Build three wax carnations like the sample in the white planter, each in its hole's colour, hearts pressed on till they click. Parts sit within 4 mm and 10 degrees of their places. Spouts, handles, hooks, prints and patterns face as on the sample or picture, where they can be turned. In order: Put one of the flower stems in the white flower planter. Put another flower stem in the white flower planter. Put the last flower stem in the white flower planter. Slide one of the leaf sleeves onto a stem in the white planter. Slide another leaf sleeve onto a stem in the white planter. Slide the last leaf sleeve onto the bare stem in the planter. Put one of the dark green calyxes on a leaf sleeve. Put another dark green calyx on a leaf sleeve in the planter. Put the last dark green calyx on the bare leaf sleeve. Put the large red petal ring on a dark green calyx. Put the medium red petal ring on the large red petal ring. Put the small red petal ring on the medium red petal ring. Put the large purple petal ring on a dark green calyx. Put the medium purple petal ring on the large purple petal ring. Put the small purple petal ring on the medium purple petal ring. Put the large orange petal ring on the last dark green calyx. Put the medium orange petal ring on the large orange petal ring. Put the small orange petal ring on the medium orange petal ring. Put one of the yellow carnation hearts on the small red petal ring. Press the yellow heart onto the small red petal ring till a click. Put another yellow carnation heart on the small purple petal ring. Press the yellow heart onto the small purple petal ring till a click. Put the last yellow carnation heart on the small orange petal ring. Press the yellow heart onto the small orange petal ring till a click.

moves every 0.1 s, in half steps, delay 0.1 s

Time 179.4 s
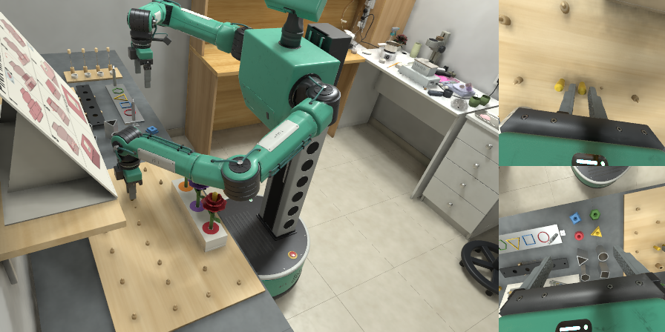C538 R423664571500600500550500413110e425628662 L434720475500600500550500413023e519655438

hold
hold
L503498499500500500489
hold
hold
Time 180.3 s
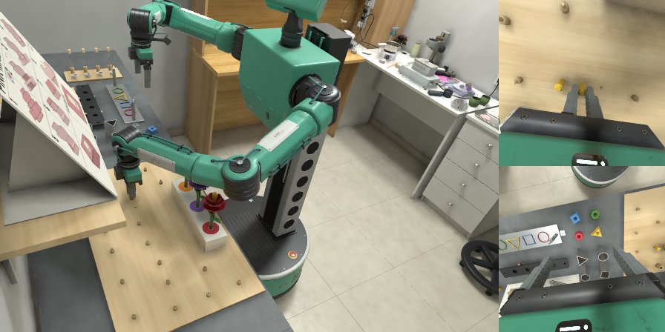C538 R423664571500600500550500413110e425628662 L434719475500600500550500413014e519655438

L517426495e510464484
L534408493e519452475
L553402487
L572410483
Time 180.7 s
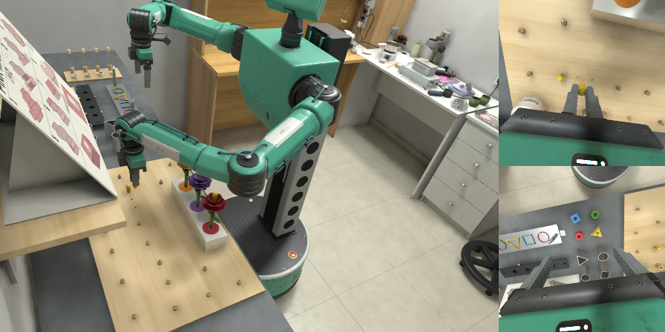C538 R423664571500600500550500413110e425628662 L439702474500600500550500413014e522647434

L588422478
L597430477
L597432477
L600434476
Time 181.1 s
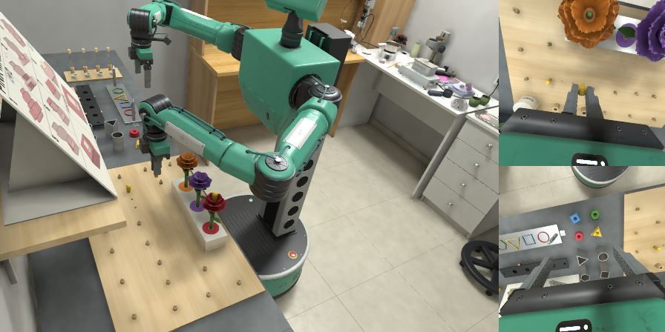C538 R424664571500600500550500413110e425628662 L458685469500600500550500413014e536640424

L602436477e583470468
L599446478
L595462478
L574488482
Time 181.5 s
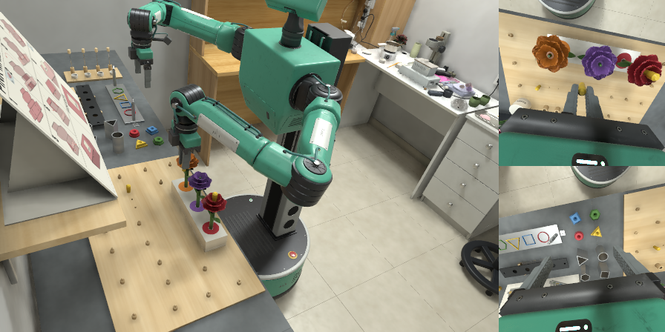C538 R424664571500600500550500413110e425627662 L477673465499600500550500413014e555634417

L542510489
L518518498
L506510500
hold
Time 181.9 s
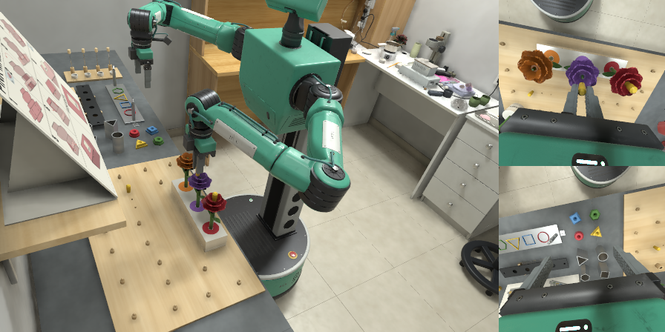C538 R423664571500600500550500413110e425627662 L487674462500600500550500413014e566634415

hold
hold
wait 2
L501500503
hold
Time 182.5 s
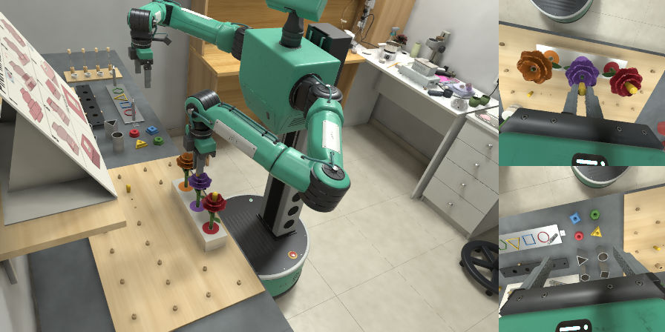C538 R424664571500600500550500413110e425627662 L487674462500600500550500413014e566634415

hold
hold
L507500505
L514502507
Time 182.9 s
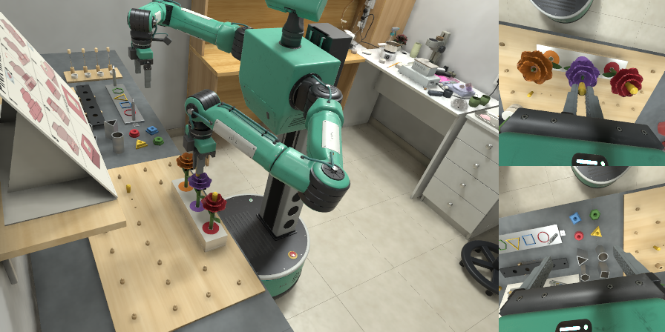C538 R424664571500600500550500413110e425627662 L487674462500600500550500413014e566635415

L513504507
L508508503502498501500
L504510501
L504512501500500500500
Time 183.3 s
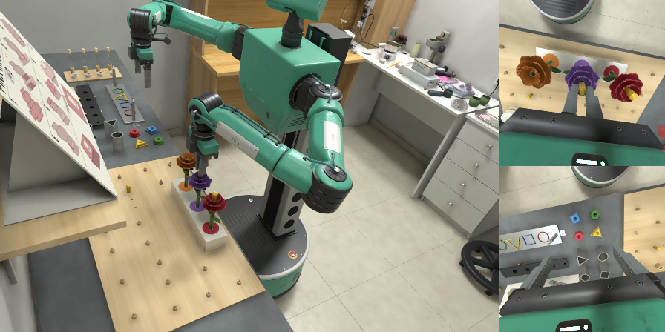C538 R424664571500600500550500413110e425627662 L489676463500600501550500414014e567635415

L502512501
L502508501
L502504501
hold
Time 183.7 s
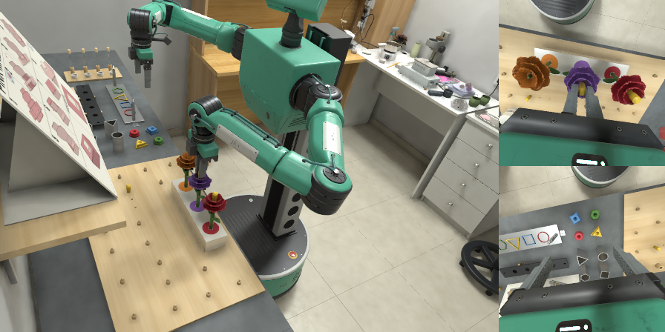C538 R424664571500600500550500413110e425627662 L489678463500600500550500413014e568636415

hold
L502500501500500500509
hold
hold
hold
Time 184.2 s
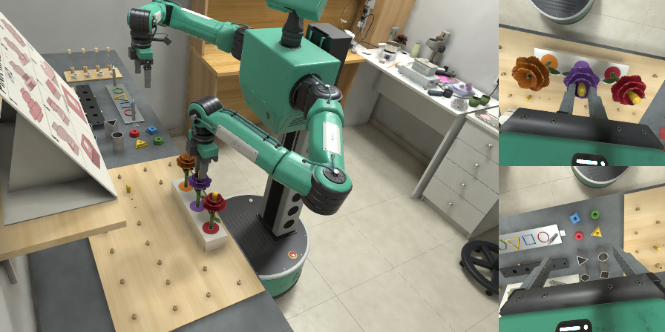C538 R423664571500600500550500413110e425627662 L489678463500600501550500413023e568637415

L501492503
L502482501
L502476501
L502478501
L502484501
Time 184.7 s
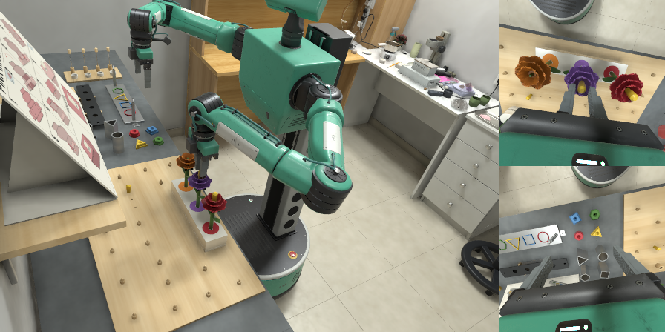C538 R424664571500600500550500413110e425627662 L489675463500600500550500413023e567635415

L502492501
hold
hold
L502498501499500502477
hold
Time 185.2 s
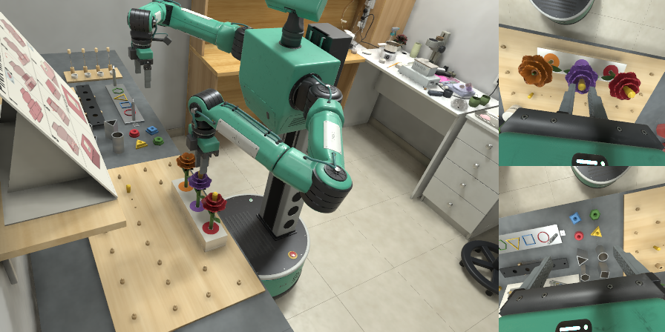C538 R424664571500600500550500413110e425627662 L489674463500600501550500413023e567635415

hold
hold
hold
hold
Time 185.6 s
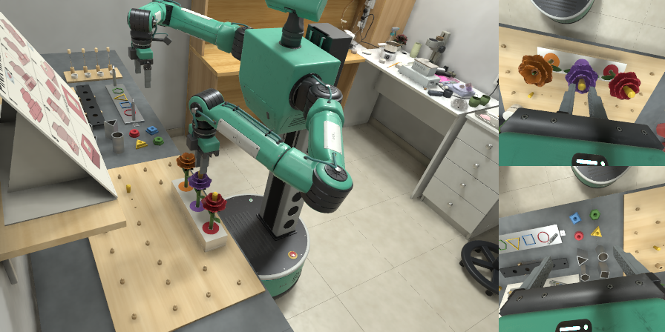C538 R424664571500600500550500413110e425627662 L489673463499600500550501413021e567635415

hold
hold
L502502501
L502508501
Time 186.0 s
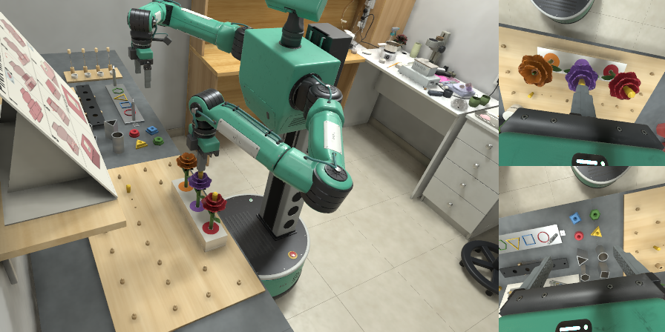C538 R424664571500600500550500413110e425627662 L489674463499600500550501413000e567635415

L503512503
L503512503
L502514501
L502520501
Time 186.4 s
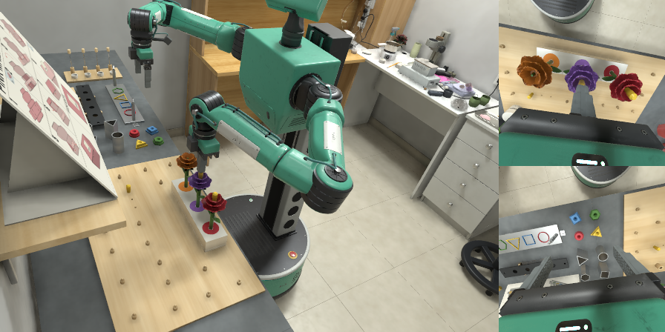C538 R424664571500600500550500413110e425627662 L489675464499600500550500413000e568635415

L503524499
L503530499
L503532499
hold
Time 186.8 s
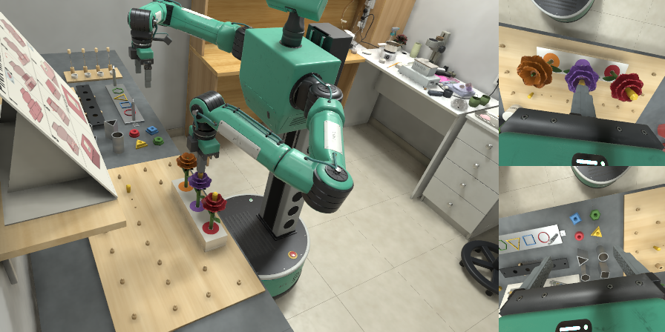C538 R424664571500600500550500413110e425627662 L489675464498600500550501413000e568636415

Re499502497 L503524499e498502499
L503510497
L505490498
L504464499
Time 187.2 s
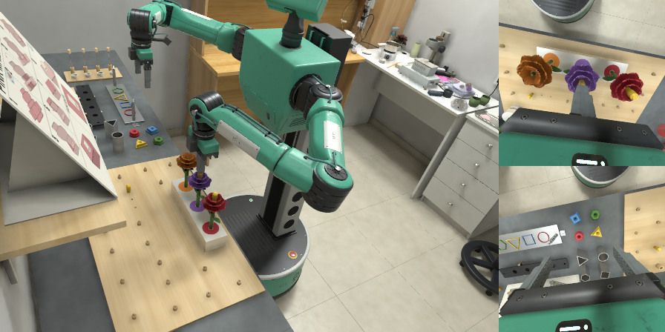C538 R423664571500600500550500413110e425628662 L489675463499600500550500413000e567635415

L503454503
L503472503
hold
hold
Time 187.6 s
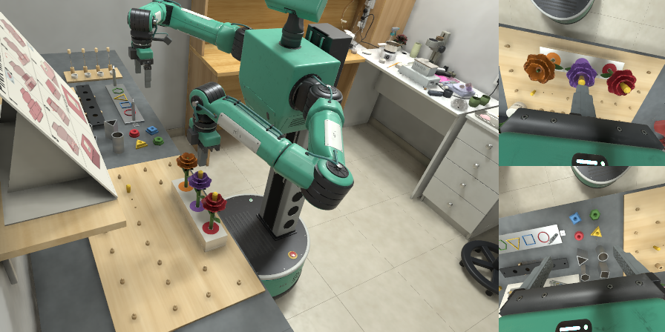C538 R424664571500600500550500413110e425628662 L489669464499600500550500413000e567632415

L502500501
hold
L501496503498500499523
L492492506
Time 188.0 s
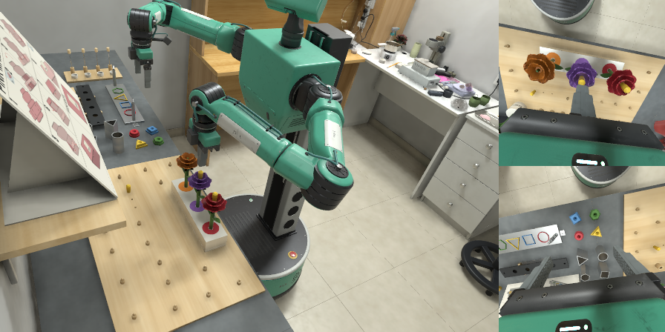C538 R424664571500600500550500413110e425628662 L489669463500600500550500413000e567632415

L478494509500500500500
L449522518
L422554528
L407574535
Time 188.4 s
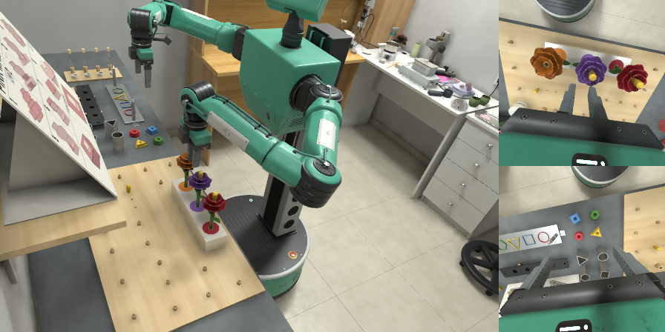C538 R424664571500600500550500413110e425628662 L481672466500600500550500413023e560633416

L403578535e406530532
L403580535e411530536
L402578537
L400578537
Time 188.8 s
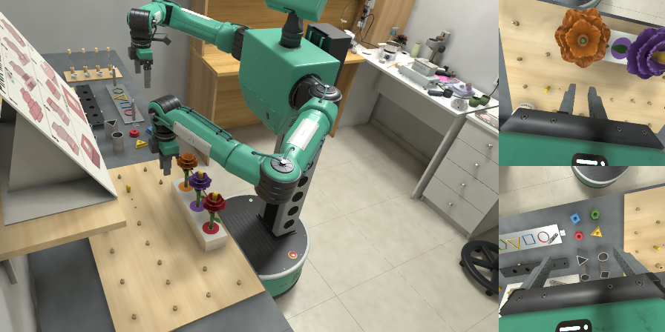C538 R423664571500600500550500413110e425628662 L461687473501600500550500413023e540640423

L401580535
L406576532
L413568531
L437550522
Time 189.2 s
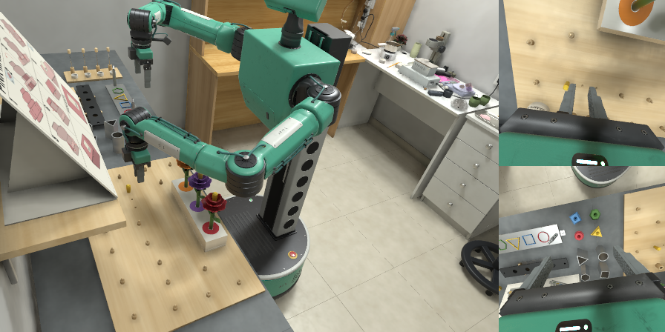C538 R423664571500600500550500413110e425628662 L439705480501600500550500413023e521648435

L463530514
L483514505
hold
hold
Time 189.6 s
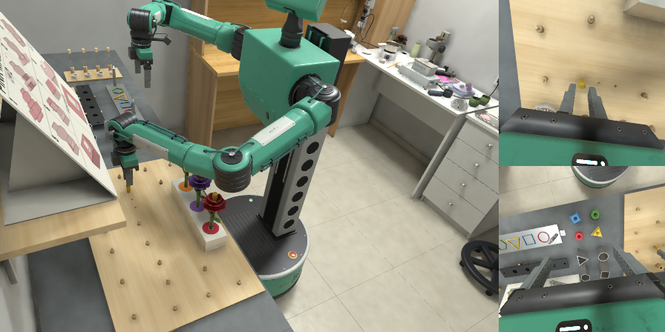C538 R423664571500600500550500413110e425627662 L429713484500600500550500414023e513653442

hold
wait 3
L503496499
hold
L503498499
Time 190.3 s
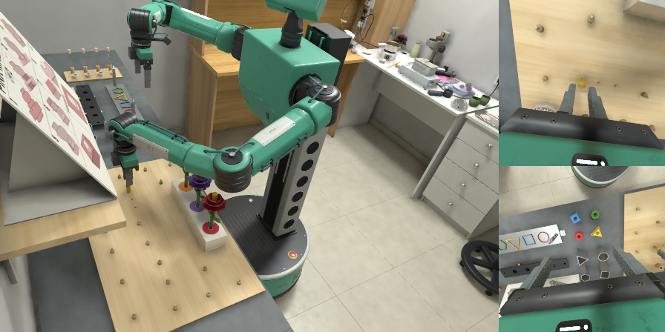C538 R423664571500600500550500413110e425628662 L429713484500600500550500413023e513653442

hold
L503502499
L503514499e497500503
L500526500
L500528500
